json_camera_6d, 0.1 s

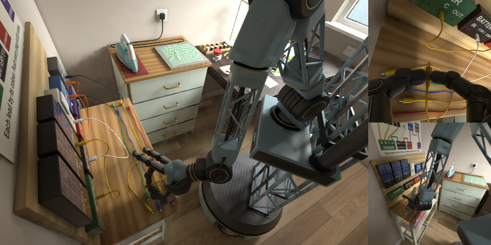R -131 231 661, -86 35 37, -34 -94 11, 4, tips 0 -17 158, 30 124 158, 0 11 161, -30 126 155. Base. Camera 1519, 10 -66 -75
{"arm": {"position": [-0.131, 0.231, 0.661], "rotation": [-0.386, 0.032, -0.922, -0.336, -0.936, 0.108], "gripper": 0.004, "thumb": [0.000, -0.017, 0.158], "index": [0.030, 0.124, 0.158], "middle": [0.000, 0.011, 0.161], "ring": [-0.030, 0.126, 0.155]}, "base": [0.000, 0.000, 0.000]}

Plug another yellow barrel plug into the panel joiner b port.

{"arm": {"position": [-0.170, 0.249, 0.639], "rotation": [-0.349, 0.035, -0.937, -0.363, -0.926, 0.101], "gripper": 0.000, "thumb": [0.000, -0.009, 0.154], "index": [0.030, 0.124, 0.158], "middle": [0.000, -0.001, 0.154], "ring": [-0.030, 0.126, 0.155]}, "base": [0.000, 0.000, 0.000]}
